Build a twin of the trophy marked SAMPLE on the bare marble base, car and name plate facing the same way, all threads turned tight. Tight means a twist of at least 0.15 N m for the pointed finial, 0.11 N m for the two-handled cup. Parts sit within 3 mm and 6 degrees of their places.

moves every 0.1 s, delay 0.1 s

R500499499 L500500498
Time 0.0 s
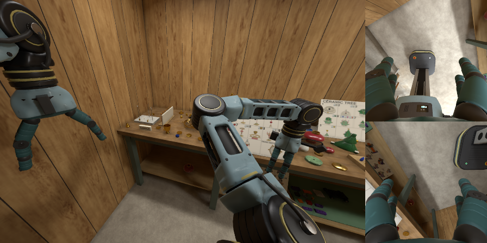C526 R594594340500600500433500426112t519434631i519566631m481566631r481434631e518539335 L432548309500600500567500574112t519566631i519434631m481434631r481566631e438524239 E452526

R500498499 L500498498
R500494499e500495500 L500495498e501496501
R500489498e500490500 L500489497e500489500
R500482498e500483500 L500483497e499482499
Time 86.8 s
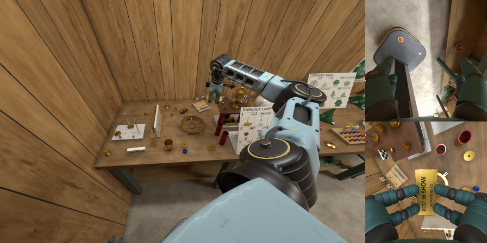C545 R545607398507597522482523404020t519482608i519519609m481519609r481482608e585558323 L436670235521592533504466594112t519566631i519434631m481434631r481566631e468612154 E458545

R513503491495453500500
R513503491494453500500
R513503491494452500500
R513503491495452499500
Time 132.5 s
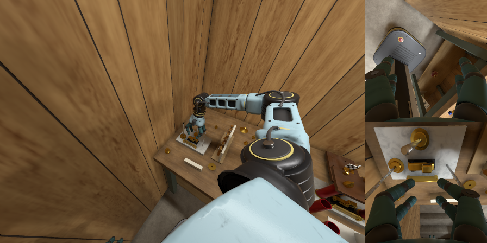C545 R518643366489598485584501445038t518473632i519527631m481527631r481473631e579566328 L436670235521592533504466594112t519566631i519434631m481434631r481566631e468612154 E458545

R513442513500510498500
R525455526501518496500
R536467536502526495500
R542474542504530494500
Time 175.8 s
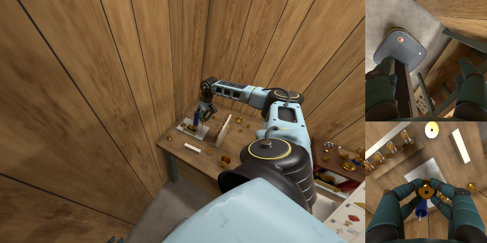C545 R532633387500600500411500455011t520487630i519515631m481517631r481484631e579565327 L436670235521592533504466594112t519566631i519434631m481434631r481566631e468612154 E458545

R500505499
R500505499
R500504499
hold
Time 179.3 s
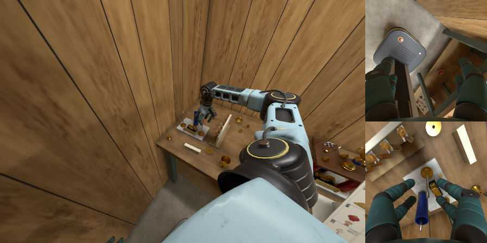C545 R533637387500600501410500456038t519473631i519527631m481527631r481473631e579567328 L436670235521592533504466594112t519566631i519434631m481434631r481566631e468612154 E458545

R522470517499510500500
R517480513500508500500
R509489507
R504494502
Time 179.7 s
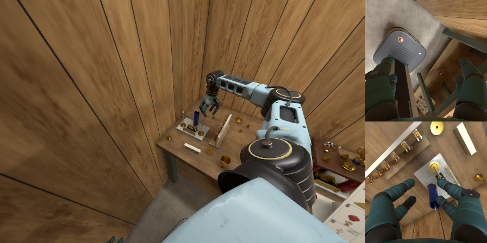C545 R540627393499600500406499466038t519473631i519527631m481527631r481473631e579564327 L436670235520592533504466594112t519566631i519434631m481434631r481566631e468612154 E458545

hold
hold
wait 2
B500501494
B499503484
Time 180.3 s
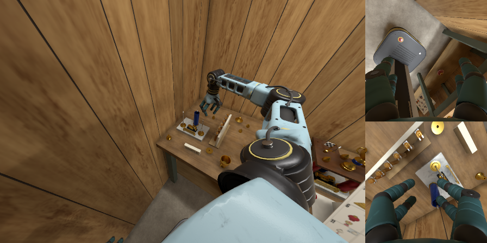C545 R540626393500600500406500466038t519473631i519527631m481527631r481473631e579564328 L436670235521592533504466594112t519566631i519434631m481434631r481566631e468612154 E458545

B498506472
B497508461
B497510450
B497512440
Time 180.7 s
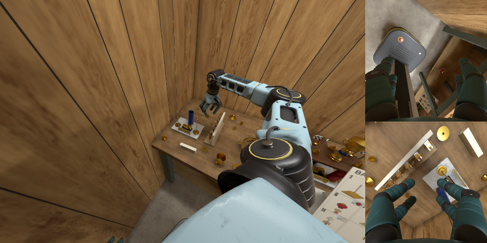C545 R540626393500600500406500466038t519473631i519527631m481527631r481473631e579564327 L436670235521592533504466594112t519566631i519434631m481434631r481566631e468612154 E458545

B497514433
B496515427
B496516422
B496517419
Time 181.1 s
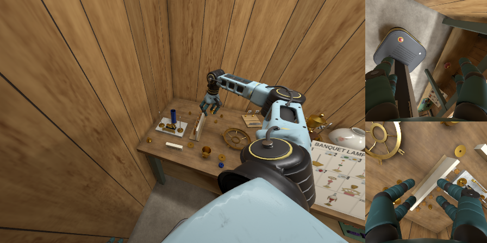C545 R540626393500600500406500466038t519473631i519527631m481527631r481473631e579564327 L436670235521592533504466594112t519566631i519434631m481434631r481566631e468612154 E458545

B496517418
B495516419
B496516422
B496515427
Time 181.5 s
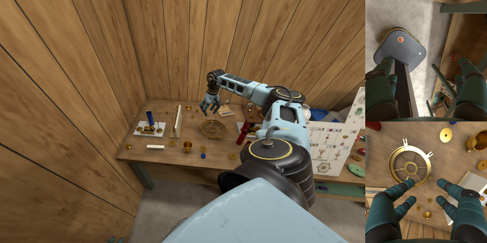C545 R540626393500600500406500466038t519473631i519527631m481527631r481473631e579564328 L436670235521592533504466594112t519566631i519434631m481434631r481566631e468612154 E458545

B496514433
B497512440
B497510449
B498508460
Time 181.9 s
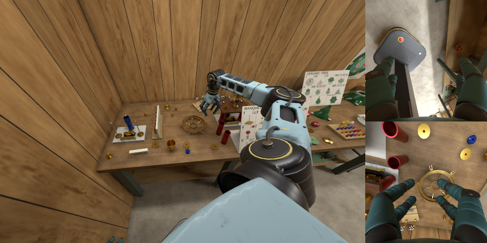C545 R540626394500600500406500466038t519473631i519527631m481527631r481473631e579564328 L436670235521592533504466594112t519566631i519434631m481434631r481566631e468612154 E458545

B498506472
B499504483
hold
hold
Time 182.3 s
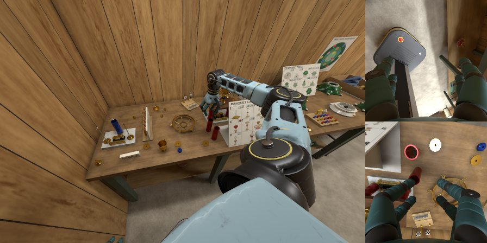C545 R541626394500600500406500466038t519473631i519527631m481527631r481473631e579564328 L436670235521592533504466594112t519566631i519434631m481434631r481566631e468612154 E458545

hold
hold
hold
hold
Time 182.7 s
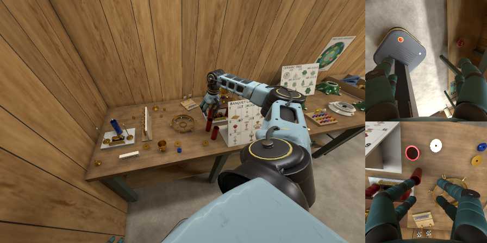C545 R540626393500600500406500466038t519473631i519527631m481527631r481473631e579564327 L436670235521592533504466594112t519566631i519434631m481434631r481566631e468612154 E458545

R502494500500501500500
R505488503500502500500
R509476508500505500500
R514470511500507500500
R517480514500509500500
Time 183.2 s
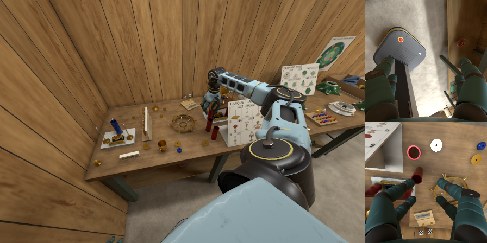C545 R542623395500600500405500468038t519473631i519527631m481527631r481473631e579564328 L436670235521592533504466594112t519566631i519434631m481434631r481566631e468612154 E458545

R517500514500509499500
R512527511500507499500
R506545506
R502553501
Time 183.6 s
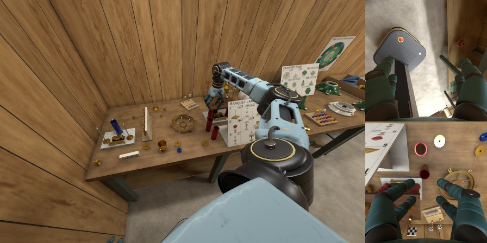C545 R547621400500600499402500478038t519473631i519527631m481527631r481473631e576564329 L436670235520592533504466594112t519566631i519434631m481434631r481566631e468612154 E458545

R501551498
R500540498
R500528498
hold
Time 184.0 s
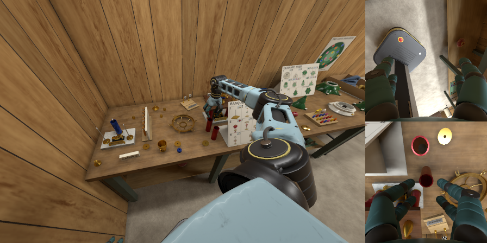C545 R548638400500600499402500479038t519473631i519527631m481527631r481473631e574569330 L436670235521592533504466594112t519566631i519434631m481434631r481566631e468612154 E458545

R500505499501500500500
R500501498
hold
hold
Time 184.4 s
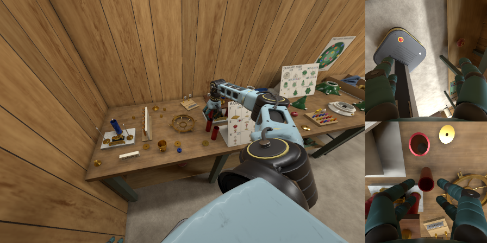C545 R548642400500600500402500479038t519473631i519527631m481527631r481473631e574570330 L436670235521592533504466594112t519566631i519434631m481434631r481566631e468612154 E458545

hold
R500505500
R500512500
R500522499
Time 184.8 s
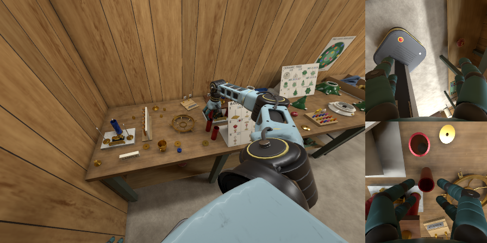C545 R548643400500600500402500479038t519473631i519527631m481527631r481473631e574570330 L436670235521592533504466594112t519566631i519434631m481434631r481566631e468612154 E458545

R500528499501500500500
R500527499
R500522499
R500513499
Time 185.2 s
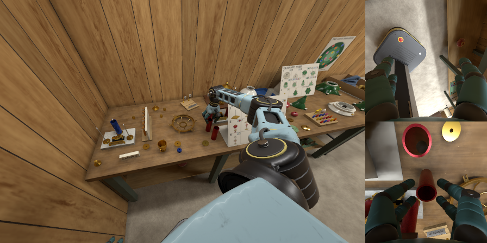C545 R548652400500600500402500479038t519473631i519527631m481527631r481473631e571574330 L436670235521592533504466594112t519566631i519434631m481434631r481566631e468612154 E458545

R500506498
hold
hold
hold
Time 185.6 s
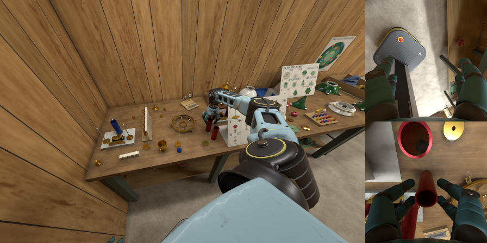C545 R548654400500600500402500479038t519473631i519527631m481527631r481473631e570575331 L436670235521592533504466594112t519566631i519434631m481434631r481566631e468612154 E458545

Rt500511500i500488500m500488500r500511500
hold
Rt500511500i500489500m500488500r500512500
Rt500502500i500496499m500496499r500504499
Rt500505498i500491496m500491496r500509497
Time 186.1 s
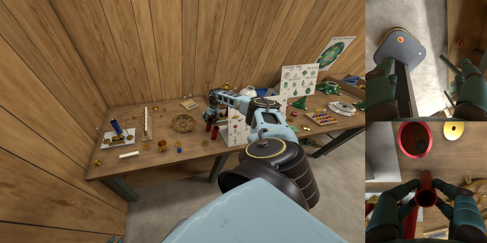C545 R548654400500600500402500479018t519483631i519517631m481517631r481482631e570575331 L436670235521592533504466594112t519566631i519434631m481434631r481566631e468612154 E458545

Rt500509496i500484493m500484493r500515494
Rt500511495i500482492m500482492r500518492
Ri500484493m500484493r500517493
hold
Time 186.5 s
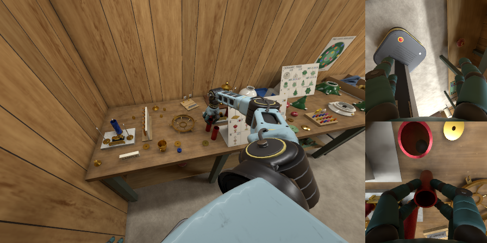C545 R548654400500600500402500479013t519485630i519514630m481515630r481484630e570575331 L436670235521592533504466594112t519566631i519434631m481434631r481566631e468612154 E458545

hold
R500492499
R499483499
R493468499500499500500
